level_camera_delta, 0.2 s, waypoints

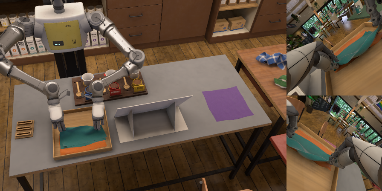R -408 1326 939, 6 98 -20, 26 -21 -94, 0, tips 17 41 135, 27 52 135, 7 52 135, -11 47 60. L -220 1361 983, 3 98 -21, -14 21 97, 0, tips 17 -44 135, 27 -60 136, 7 -59 136, -11 -47 60. Base. Camera 2231, 3 74 67, 100 -3 0

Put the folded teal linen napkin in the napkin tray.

R498507508500500500500t502519493i497493497m499494497r500499500 L498505506500500500500t502480492i498510496m499509496r500500500 B500500500
